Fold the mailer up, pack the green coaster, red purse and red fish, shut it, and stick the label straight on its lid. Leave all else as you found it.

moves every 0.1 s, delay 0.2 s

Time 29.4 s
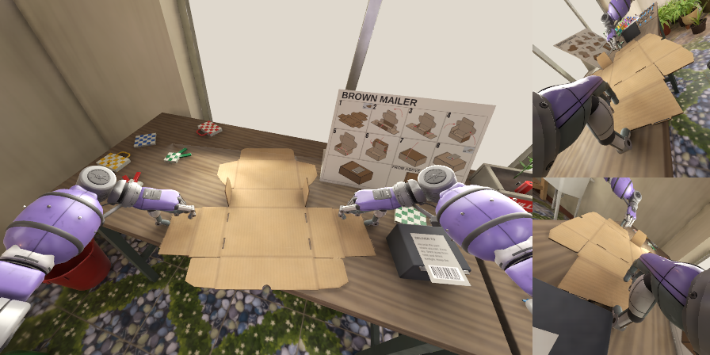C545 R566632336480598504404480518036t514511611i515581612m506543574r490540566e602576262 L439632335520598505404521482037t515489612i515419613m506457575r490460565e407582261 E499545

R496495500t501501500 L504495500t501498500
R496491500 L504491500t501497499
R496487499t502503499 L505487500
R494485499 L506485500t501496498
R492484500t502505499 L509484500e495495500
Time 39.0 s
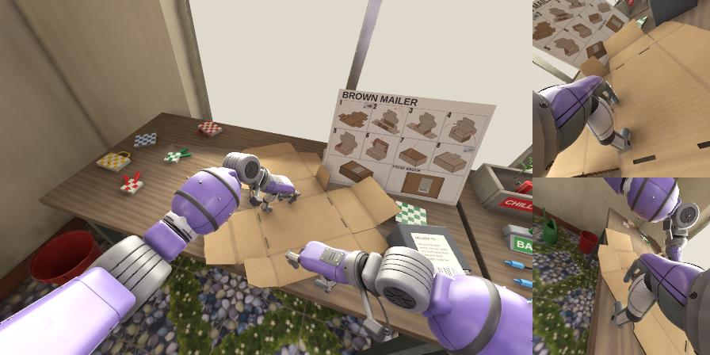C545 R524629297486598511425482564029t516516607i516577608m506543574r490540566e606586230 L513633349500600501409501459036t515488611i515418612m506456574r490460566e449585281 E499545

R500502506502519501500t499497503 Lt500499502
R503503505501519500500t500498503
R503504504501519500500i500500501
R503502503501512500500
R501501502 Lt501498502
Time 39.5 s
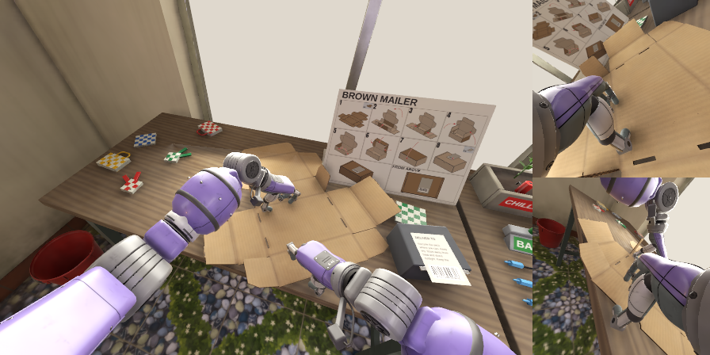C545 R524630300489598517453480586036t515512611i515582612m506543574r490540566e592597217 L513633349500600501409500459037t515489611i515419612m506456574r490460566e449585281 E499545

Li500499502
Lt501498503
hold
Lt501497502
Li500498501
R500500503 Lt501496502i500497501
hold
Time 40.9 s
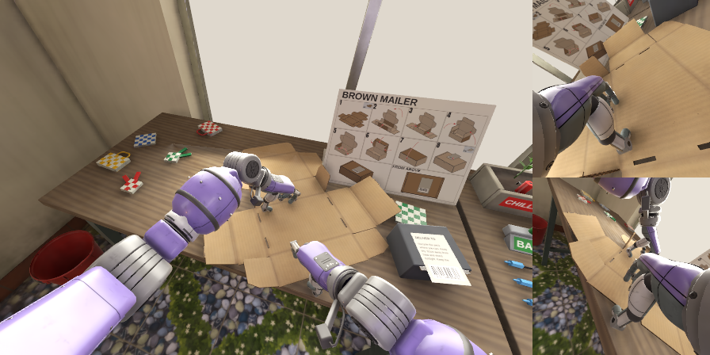C545 R524628300491598519459479589036t515512612i515582613m506543574r490540566e591598216 L513632349500600501409500459036t515488612i515418613m506456574r490460566e449585281 E499545

R516490509500485500500 L513483463t500502499i500502499
R518491510500483500500 L512485463500499500500t500503498i501503499
R518491511500483500500 L510488471499499500500
R518492511499483500500 L507491478499498500500t500502499
R517492510499483500500 L505495487
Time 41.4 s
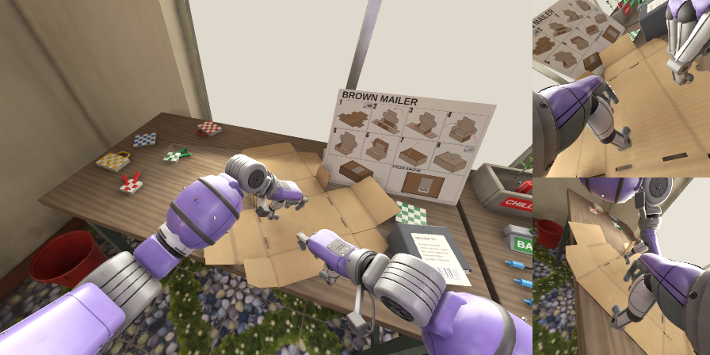C545 R531621303487598517440479577036t515512612i515582613m506543574r490540566e608584227 L517625334500600501409500457035t515487612i515418613m506456574r490460566e444591274 E499545

R516493508500483500500 L502498494
R513495507500483501500
R509496505499484501500
R505497504499487500500
R502499501500493500500
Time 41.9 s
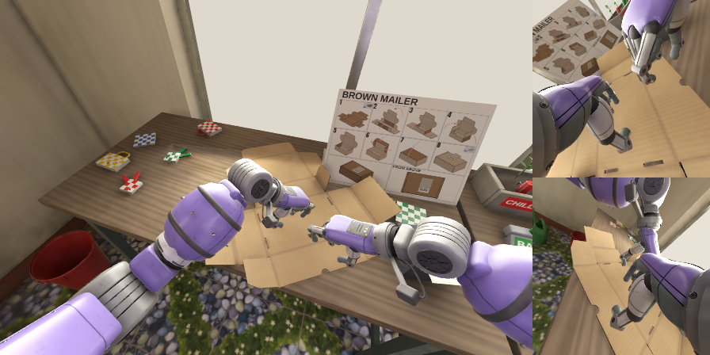C545 R539618308483598512419479555036t515512612i515582613m506543574r490540566e618568237 L519623329500600500410500456036t515488611i515418613m506456574r490460566e444592272 E499545

hold
hold
hold
hold
hold
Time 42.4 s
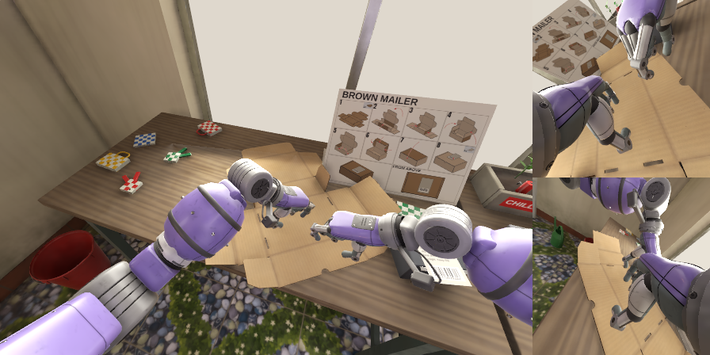C545 R539617308482598510415479548036t515512612i515582613m506543574r490540566e618567238 L519623329500600500410500456036t515488611i515418613m506456574r490460566e444592272 E499545

R499500498
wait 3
Lt500500501i500499502m500500501
Lt501504506i500494507m499499511r500501505
Lt502512511i502485511m498489532r499498527
Lt500519510i504480509m498461546r498471551
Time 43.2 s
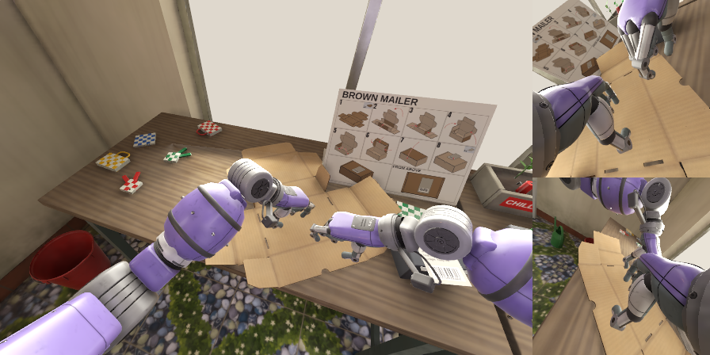C545 R539617308482598510415479548036t515512612i515582613m506543574r490540566e618567238 L519623329500600500410500456038t516489614i515416616m506457577r490460567e444592272 E499545

Lt497518505i505485504m499442537r498443548
Lt502512501i504493500m500458518r499443526
Lt500504500m500477502r499462504
Lt500502500m500489499r500482498
Lr500492498
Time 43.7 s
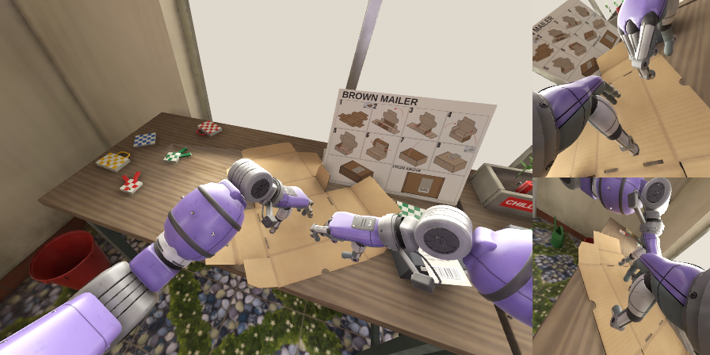C545 R539617308482598510415479548036t515512612i515582613m506543574r490540566e618567238 L519623329500600500410500456096t517512623i521394624m504401626r488401623e444592272 E499545

L500503500t499495501i500505501m500504499r500504499
L500508500t499489501i500511501m500511499r500511500
L500511500t500495501i500505501m500502500r500506500
L501511500t500486503i500507501m500503501r500505500
R499500500500499500500 L500511500t500497500i500500499m500503500
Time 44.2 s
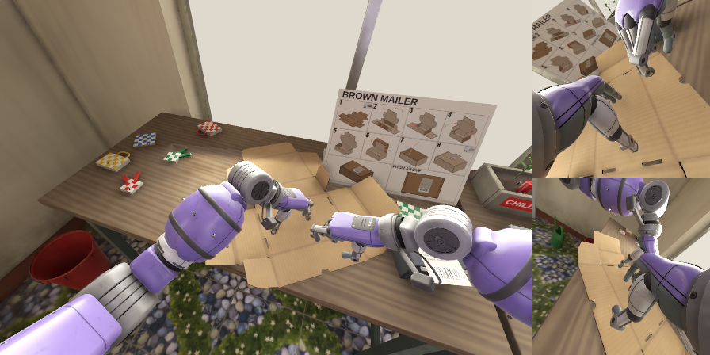C545 R539617308482598510415479548036t515512612i515582613m506543574r490540566e618567238 L519626329500600500410500456086t515504624i521403626m504402625r488403622e444593272 E499545

R498499499500497500500 L500512500i500502499m500505500
R496498498500496500500 L500509500i500501499
R495498497500495500500 L500505500t500494500i500504500m500504500
R494499497500495500500 L496505499500501500500t500488501i500507501m500504500
R494501498500495500500 L489505499500504500500t500491501i500505501m500503501
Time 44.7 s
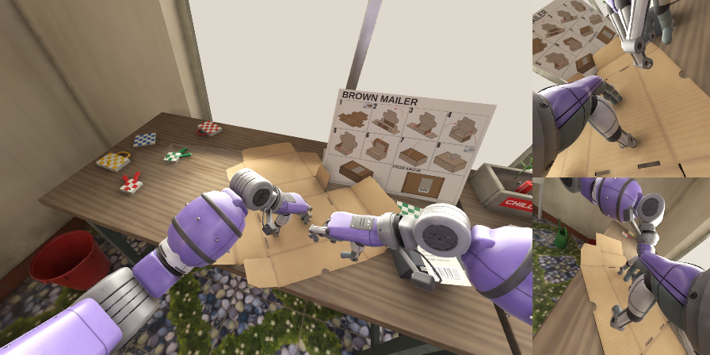C545 R538616307481598509412479543036t515512612i515582613m506543574r490540566e618568240 L519630330500600501410501456079t515500624i521407625m504406625r488405622e444593271 E499545

R495503499499496500500 L481505500500505500500t500494500i500501500m500501500
R497506500499496500500 L474506500500506500500t498506499i500495499m500497500
R499507500500496500500 L470506500500506500500t495513499
R499504500500497501500 L477506500t494516499
Lt494514498
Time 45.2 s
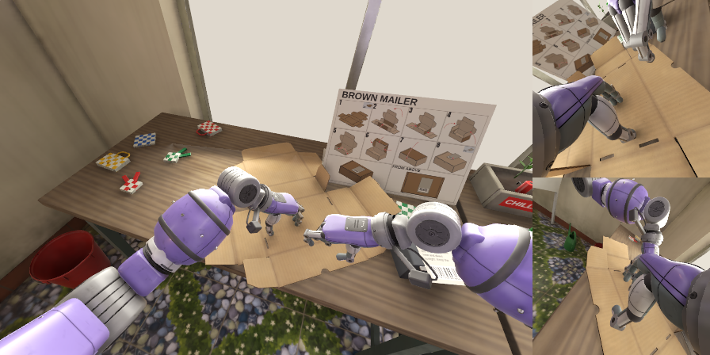C545 R536618306481598507409479536036t515512612i515582613m506543574r490540566e616570241 L510629329500600501407500464070t518493625i521407625m504407625r488405622e437592270 E499545

R500500501500500500500 L497505499t495512498
Lt496510498m500498500
Lt497509498
L500500500500500500500m500497501
Lt501498500m500497501
